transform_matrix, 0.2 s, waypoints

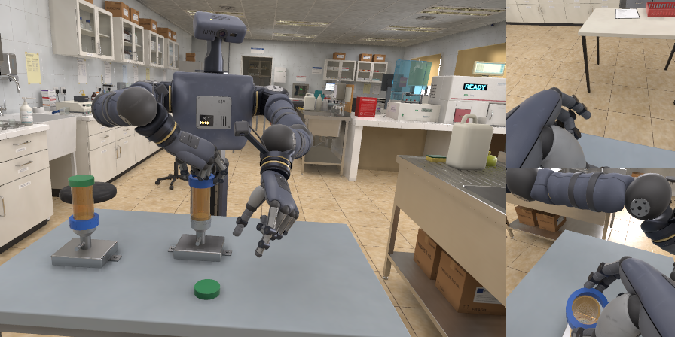R 593 -55 193, -50 10 -86, 19 98 0, 50, tips 14 14 125, 24 78 125, 5 79 125, -10 43 56, -22 41 51. L 803 25 133, 17 -50 -85, -95 -32 0, 47, tips 15 -4 124, 15 -89 125, 6 -43 74, -10 -40 66, -21 -39 60. Base. Camera 1373 -81 408, -95 18 -24, 17 98 5
right matrix: -0.843 0.194 -0.502 0.593 0.164 0.981 0.103 -0.055 0.512 0.004 -0.859 0.193; gripper: 0.050; thumb: 0.014 0.014 0.125; index: 0.024 0.078 0.125; middle: 0.005 0.079 0.125; ring: -0.010 0.043 0.056; little: -0.022 0.041 0.051
left matrix: 0.268 -0.948 0.173 0.803 -0.803 -0.319 -0.504 0.025 0.533 -0.004 -0.846 0.133; gripper: 0.047; thumb: 0.015 -0.004 0.124; index: 0.015 -0.089 0.125; middle: 0.006 -0.043 0.074; ring: -0.010 -0.040 0.066; little: -0.021 -0.039 0.060
base: 0.000 0.000 0.000

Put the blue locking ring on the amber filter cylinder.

right matrix: -0.843 0.194 -0.502 0.591 0.165 0.981 0.103 -0.056 0.512 0.004 -0.859 0.191; gripper: 0.036; thumb: 0.019 0.060 0.108; index: 0.021 0.053 0.119; middle: 0.006 0.054 0.117; little: -0.021 0.041 0.051
left matrix: 0.268 -0.948 0.173 0.804 -0.803 -0.319 -0.504 0.024 0.533 -0.004 -0.846 0.133; middle: 0.006 -0.043 0.073; ring: -0.010 -0.041 0.065
